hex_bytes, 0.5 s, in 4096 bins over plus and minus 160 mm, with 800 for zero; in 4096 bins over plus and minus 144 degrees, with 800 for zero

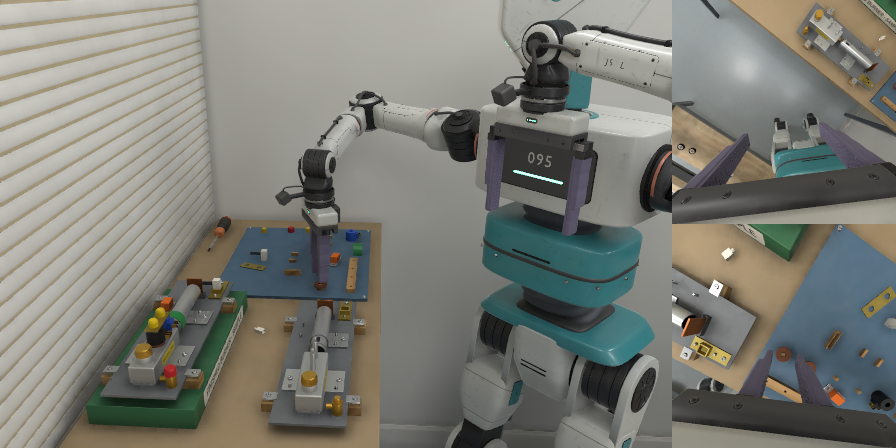R -39 621 1255, 0 100 0, -31 0 95, 42. L 303 340 891, 0 100 0, -65 0 76, 128. Base. Camera 664, 0 37 93, 100 0 0

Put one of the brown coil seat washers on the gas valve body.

7F880084D800800800ACC800800800800800800000800800800
